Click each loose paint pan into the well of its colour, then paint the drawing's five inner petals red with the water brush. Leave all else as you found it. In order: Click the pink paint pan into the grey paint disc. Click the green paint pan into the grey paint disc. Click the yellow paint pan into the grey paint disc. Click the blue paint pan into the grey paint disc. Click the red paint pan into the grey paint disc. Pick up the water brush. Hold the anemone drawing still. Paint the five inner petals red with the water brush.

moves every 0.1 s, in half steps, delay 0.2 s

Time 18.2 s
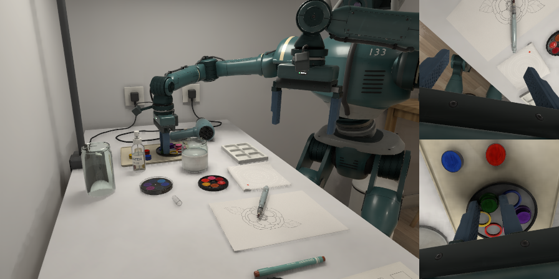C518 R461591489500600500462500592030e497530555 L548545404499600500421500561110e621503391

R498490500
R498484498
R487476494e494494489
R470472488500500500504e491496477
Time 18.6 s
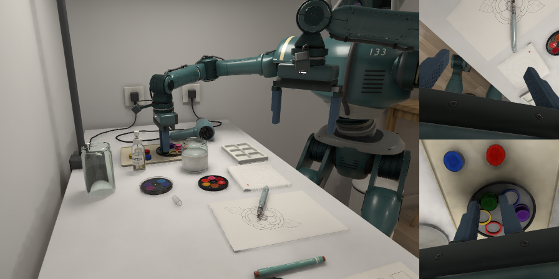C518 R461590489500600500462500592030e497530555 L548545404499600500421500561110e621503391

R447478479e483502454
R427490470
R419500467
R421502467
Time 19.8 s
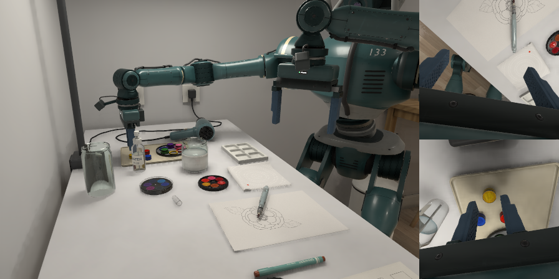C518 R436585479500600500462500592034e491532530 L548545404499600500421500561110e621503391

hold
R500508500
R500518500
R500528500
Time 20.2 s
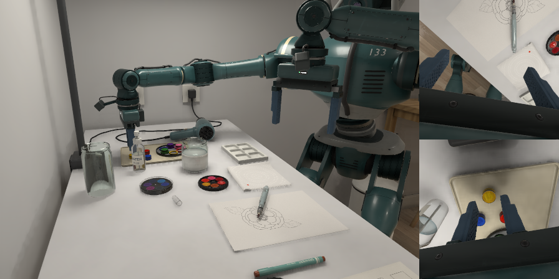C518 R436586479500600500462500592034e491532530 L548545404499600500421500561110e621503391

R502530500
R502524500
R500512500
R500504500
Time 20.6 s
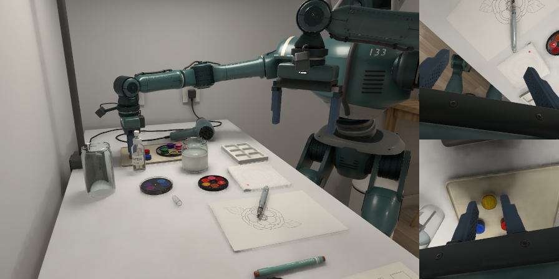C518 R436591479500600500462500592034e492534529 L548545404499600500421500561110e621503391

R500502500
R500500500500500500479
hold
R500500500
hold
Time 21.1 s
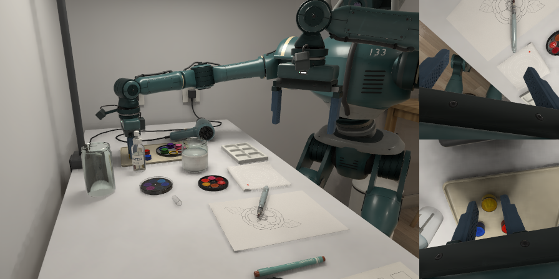C518 R436592479500600500462500592029e492534529 L548545404499600500421500561110e621503391

hold
hold
R500498500
R500490500
R504478501
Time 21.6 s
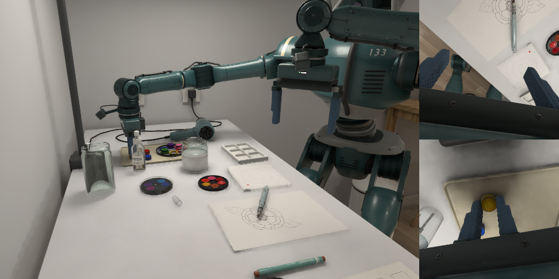C518 R436592479500600500462500592021e492534529 L548545404499600500421500561110e621503391

R525468506
R548464513
R574476522
R592492525
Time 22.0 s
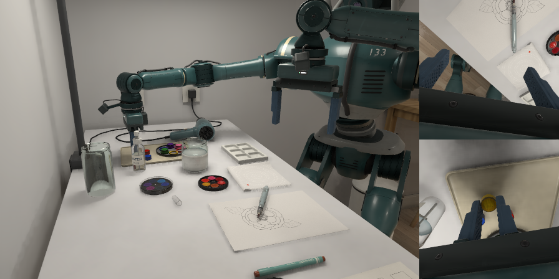C518 R440587480500600500462500592021e492533532 L548545404499600500421500561110e621503391

R599502526e520482582
R594506525
R576512521
R555520514500500498500
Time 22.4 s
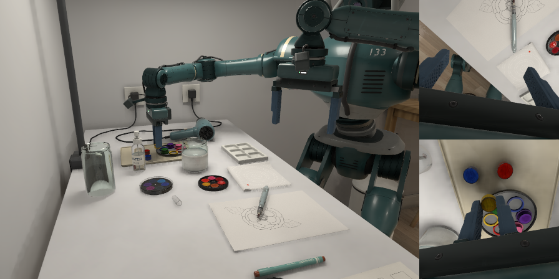C518 R461585486499600500462499592021e496529552 L548545404499600500421500561110e621503391

R527520508
R510516503
hold
hold
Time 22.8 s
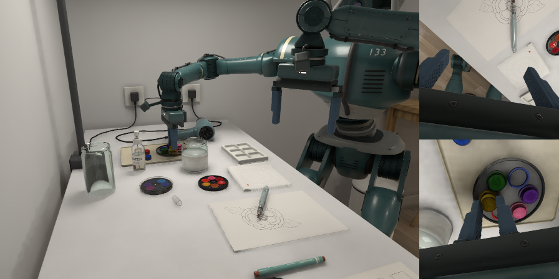C518 R468588488500600500462500592021e497529557 L548545404499600500421500561110e621503391

R500500500
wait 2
R500502500
R502506500
R502510500
R500514500
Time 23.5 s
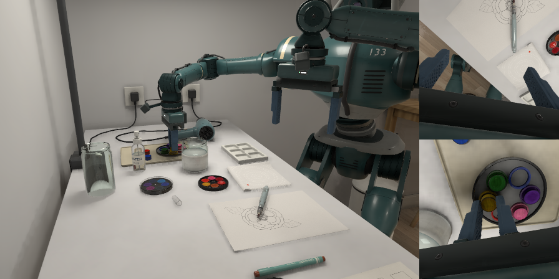C518 R469589488500600500462500592021e497529557 L548545404499600500421500561110e621503391

R500516500
R500518500
R500524500
R500526500
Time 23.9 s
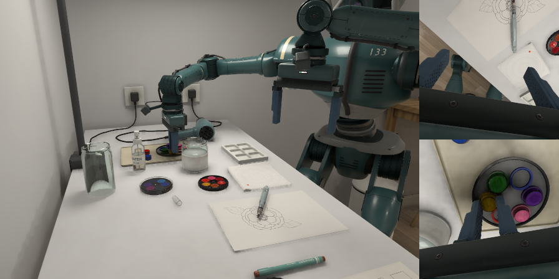C518 R469591488500600500462500593021e497529557 L548545404499600500421500561110e621503391

R500526500
hold
hold
hold
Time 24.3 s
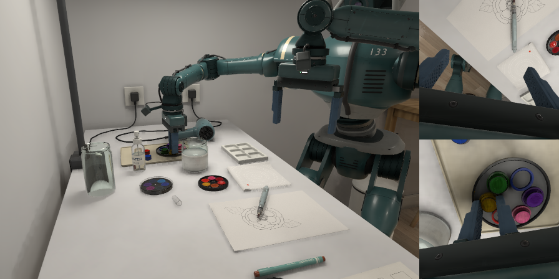C518 R469591488499600500462500592022e497529557 L549545404499600500421500561110e621503391

R500514502
R500504502502500498510
R500500500502500498508
R500496500500500500500
hold
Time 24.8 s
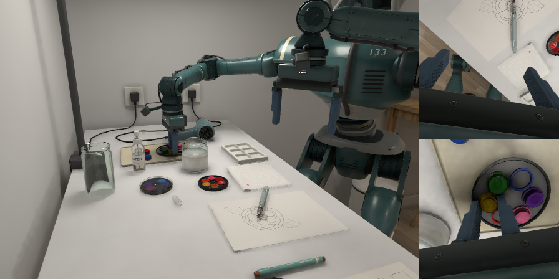C518 R468592488500600501462500593029e497529557 L548545404499600500421500561110e621503391

R500496500
R500490498
R498482498
R489476493500498500500
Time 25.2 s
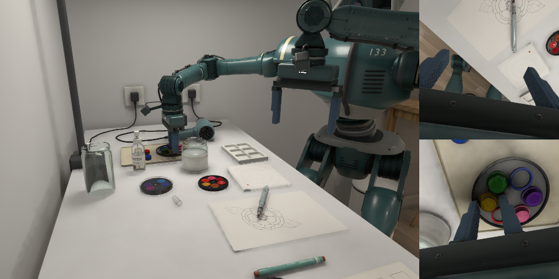C518 R469591488500600500462500592030e497529557 L548545404499600500421500561110e621503391

R478472487500494500504
R467480480500484500500
R458492476500476500500
R454498474500470500500
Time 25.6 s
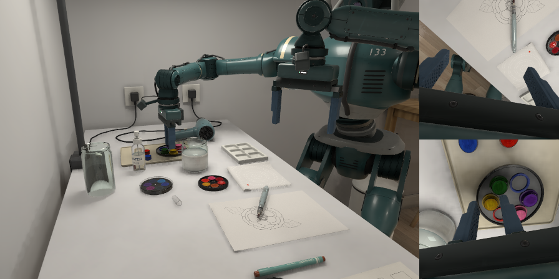C518 R464585485500600500457500590034e496529553 L548545404499600500421500561110e621503391

R454500472500468500500
R456502474500468500500
R458502476500470500500
R465500481500476502500
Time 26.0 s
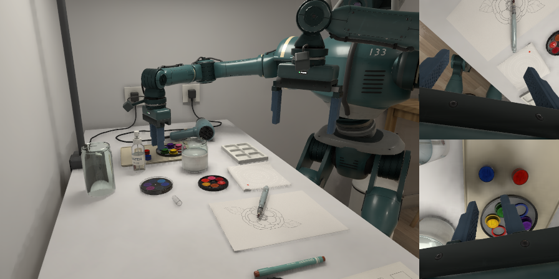C518 R456585480501600500440500580034e494531546 L548545404499600500421500561110e621503391

R476500487500484502500
R489502493500492502500
hold
R500500500
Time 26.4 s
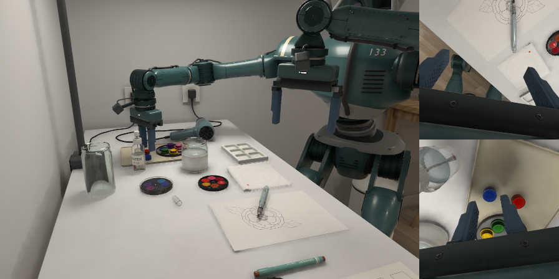C518 R449585477500600500428500569034e492532538 L548545404499600500421500561110e621503391

R500500500500500500500
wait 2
R500508500
R498516502
R498526502
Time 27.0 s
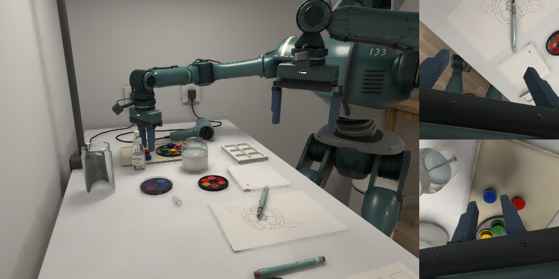C518 R449586476500600500428500569034e492533538 L548545404499600500421500561110e621503391

R500530502
R500524500
R500514500
R500506500e498494498
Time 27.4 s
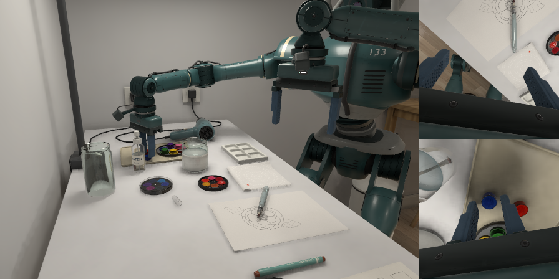C518 R449591477500600500428500569034e492534538 L548545404499600500421500561110e621503391

hold
hold
R500500500500500500479
hold
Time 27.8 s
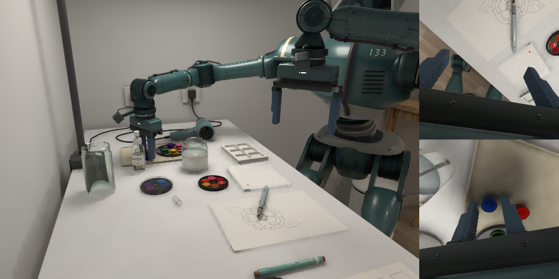C518 R449592477500600500428500569034e492534538 L548545404499600500421500561110e621503391

hold
hold
hold
hold
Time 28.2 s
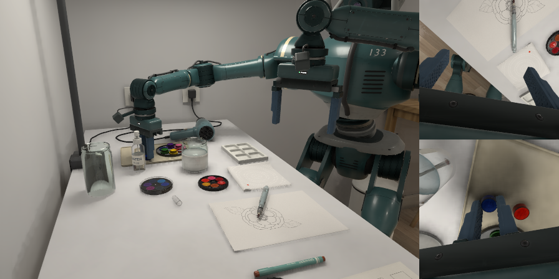C518 R449592477500600500428500569022e492534538 L548545404499600500421500561110e621503391

R500498500
R502490502
R503478504
R507468517500498500500
R512464531500492500500
R520474540500482500500
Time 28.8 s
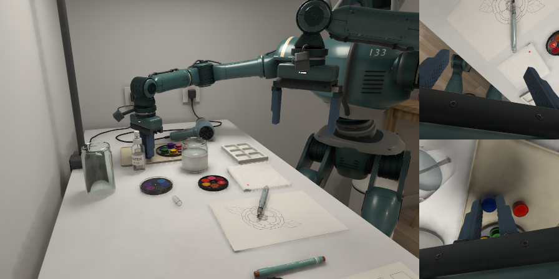C518 R449590477500600500428500569022e492533538 L548545404499600500421500561110e621503391

R520488542500474498500
R520500542500468498500
R520502538500466500500
R520504538500466500500
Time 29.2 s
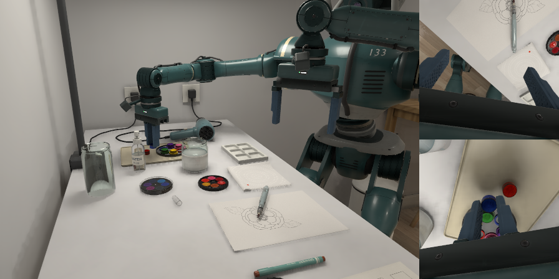C518 R453584485500600500420500560022e494530547 L548545404499600500421500561110e621503391

R518506538500470498500
R515512534500480498500
R512518527500488500500
R508518515
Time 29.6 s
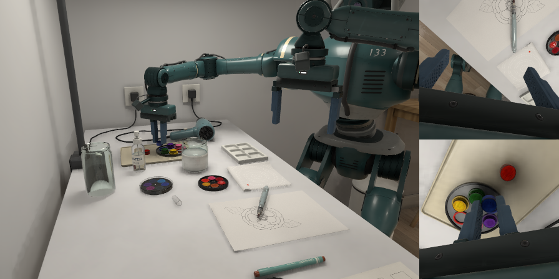C518 R457585494500600500407500537022e498528558 L548545404499600500421500561110e621503391

R503514506
R500508502
hold
R500500500
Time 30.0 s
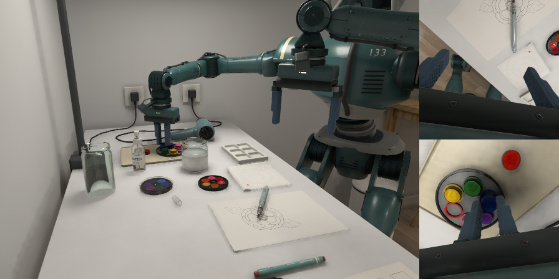C518 R459588497500600500406500533022e499527560 L548545404499600500421500561110e621503391

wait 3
R500502498
R500506498
R500510498
R500512500
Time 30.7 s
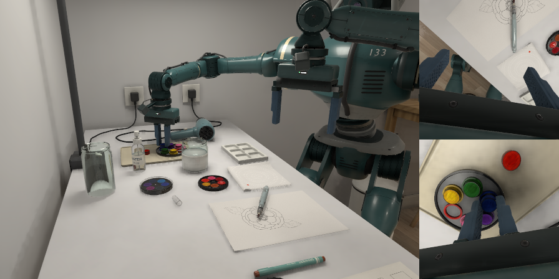C518 R459589497500600500406500533022e499528560 L548545404499600500421500561110e621503391

R500516500
R500516500
R500522500
R500526500
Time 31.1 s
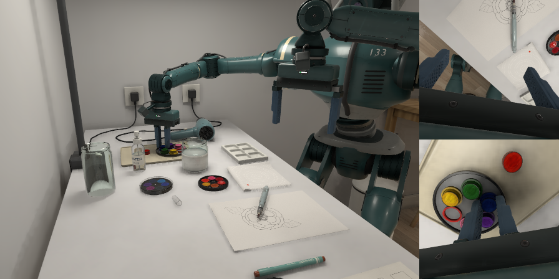C518 R458591496500600499406500534022e498528560 L548545404499600500421500561110e621503391

R502526502
hold
hold
hold
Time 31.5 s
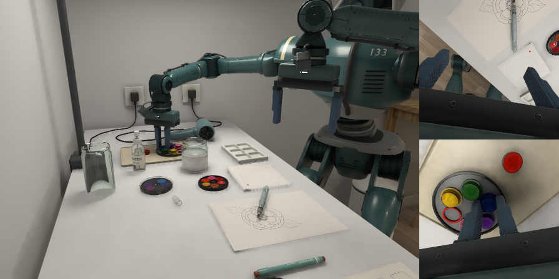C518 R458591496499600499406500534022e498528560 L549545404499600500421500561110e621503391

R502514502
R502506502502500498510
R502502502502500498508
R502500500
hold
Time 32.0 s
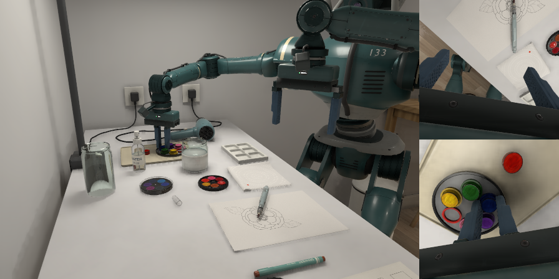C518 R458591496500600499406500534022e498528560 L548545404499600500421500561110e621503391

R500496500
R500490502
R498484498
R489476493
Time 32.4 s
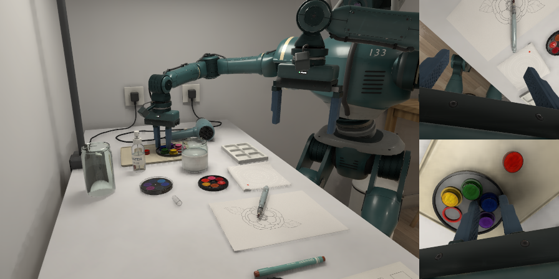C518 R459591496500600500406500534030e498528559 L548545404499600500421500561110e621503391

R476472485500500500504
R458480476
R445492467
R449500471
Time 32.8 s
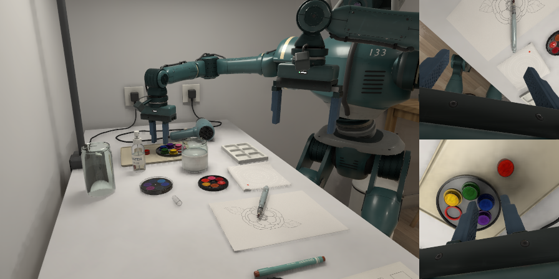C518 R453585494500600500406500534034e496529555 L548545404499600500421500561110e621503391

R463500479
R480500489
hold
hold
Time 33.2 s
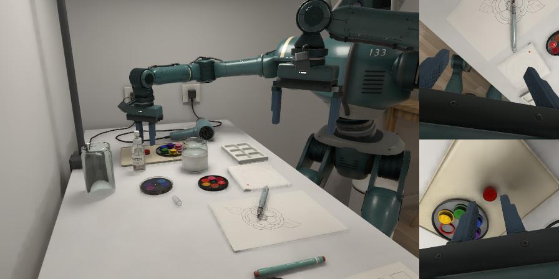C518 R445585489500600500406501534034e494531546 L548545404499600500421500561110e621503391

hold
R500508502
R500518502
R502526500e500500500
R502530500e500500500
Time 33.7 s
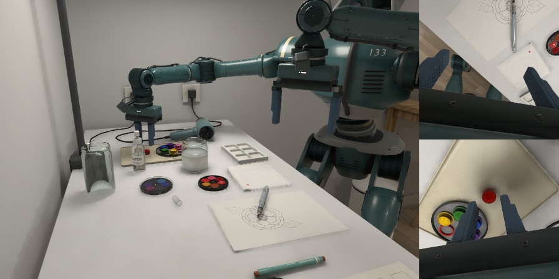C518 R445586489500600500406500534034e494531546 L548545404499600500421500561110e621503391

R502524500
R500516500
hold
hold
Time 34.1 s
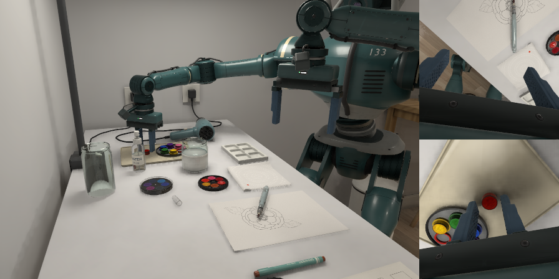C518 R446592489500600500406500534034e494532546 L548545404499600500421500561110e621503391

R500500500500500500479
hold
hold
hold
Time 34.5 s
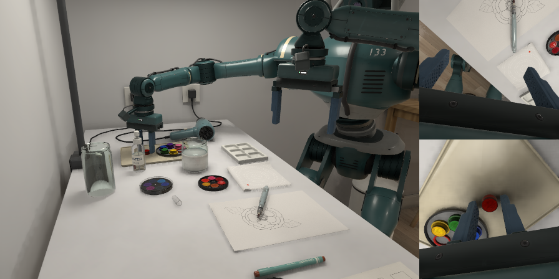C518 R445592489500600500406500534028e494532546 L548545404499600500421500561110e621503391

R500498500
R500490502
R504480501
R521468503
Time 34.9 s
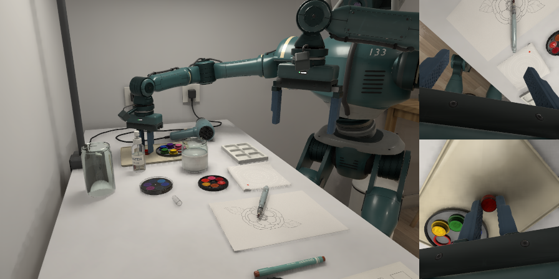C518 R445591489500600500406500534022e494532546 L548545404499600500421500561110e621503391

R541464506
R564474511
R585490514
R591500515
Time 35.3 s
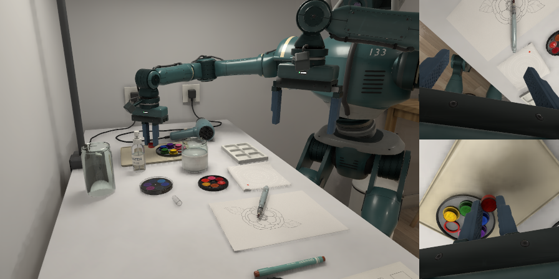C518 R454585490499600500406500534022e496529553 L548545404499600500421500561110e621503391

R585506514
R564514509
R543520506
R523520503
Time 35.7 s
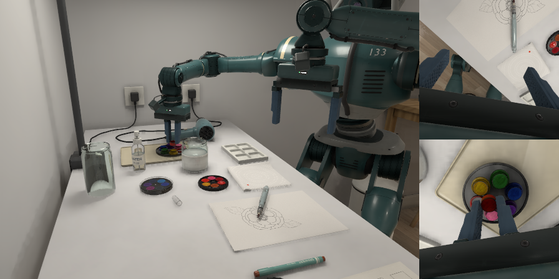C518 R471586493500600500406500534022e500526562 L548545404499600500421500561110e621503391

R508514503
R502508500
hold
hold
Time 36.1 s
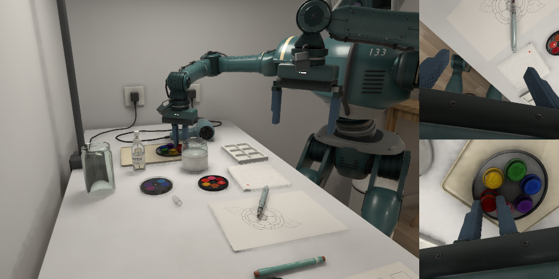C518 R474589493500600500406500534022e500526563 L548545404499600500421500561110e621503391

hold
R498502500
R498504500
R498510500
R498514500
R500514500
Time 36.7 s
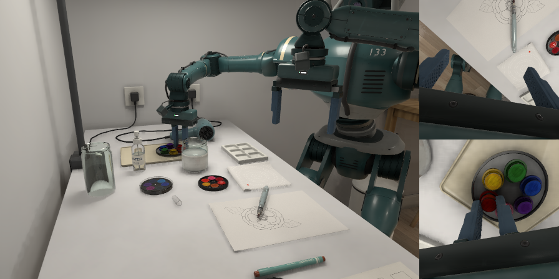C518 R474590493500600500406500534022e500526563 L548545404499600500421500561110e621503391

R500516500
R500522500
R500526502
R500526502
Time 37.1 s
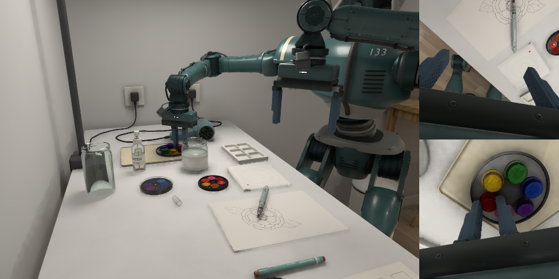C518 R474591493500600500406500534022e500527563 L548545404499600500421500561110e621503391

hold
hold
hold
hold
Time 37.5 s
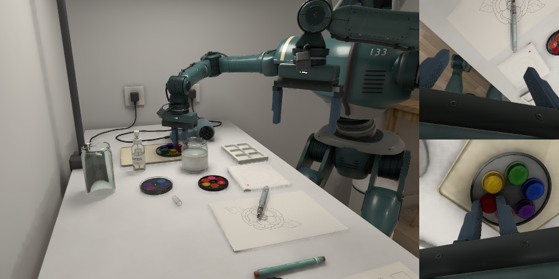C518 R474592493500600499406500534022e500527563 L548545404499600500421500561110e621503391

hold
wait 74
R501510504
R503502504502500500510
R502498502502500500508
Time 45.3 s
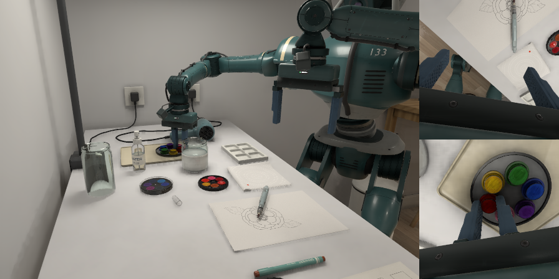C518 R474592493500600499406500534022e500527563 L548545404499600500421500561110e621503391

R502496502
hold
R498496500
R498488500
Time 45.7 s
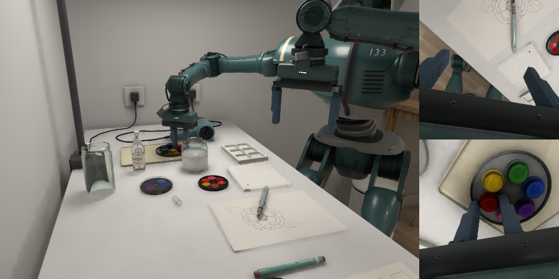C518 R474591493500600500406500534030e500527563 L548545404499600500421500561110e621503391

R502476498
R507456491496500501500
R510436482492500503500
R516420469488498504500
